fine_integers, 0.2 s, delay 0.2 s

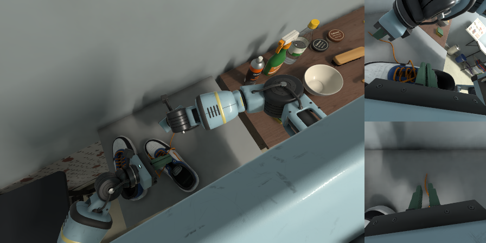R 610 -88 32, 50 4 -87, 8 -100 0, 16. L 446 13 121, -10 -87 -49, -93 -9 34, 2. Base. Camera 307 -37 744, 33 -11 -94, -59 -80 -11
60987,-8759,3239,-30125,-1241,-8062,1600,44573,1343,12143,17271,-12784,6321,246,0,0,0

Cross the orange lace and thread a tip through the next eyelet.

61390,-8672,2630,-29864,-1006,-9044,1600,44571,1345,12135,17271,-12781,6319,0,3,0,-1
